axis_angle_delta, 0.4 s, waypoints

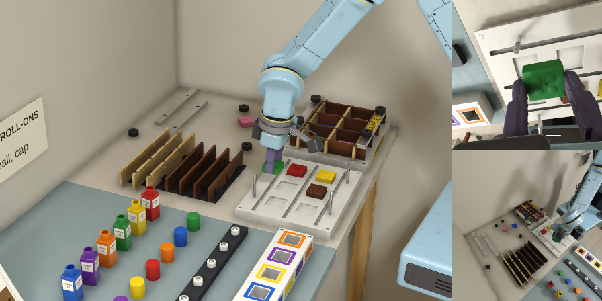R 474 188 100, 8 1 -100, 14 -99 0, 35. Camera -123 1366 855, 45 -75 -48, -86 -52 1

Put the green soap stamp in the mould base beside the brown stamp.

position: -2.3 1.9 -4.4; rotation: 0.38 0.91 0.19 0.1; gripper: 0.0
